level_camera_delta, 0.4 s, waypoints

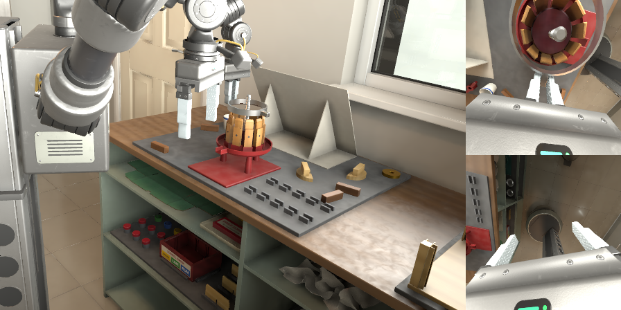R -44 271 815, 0 100 0, -36 0 -93, 110. L 22 382 1405, -1 100 1, -73 0 -69, 14. Base. Camera 598, 3 38 93, 100 -8 0

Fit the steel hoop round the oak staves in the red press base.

R499500498500500500500 L499509499500500499487 B500500500
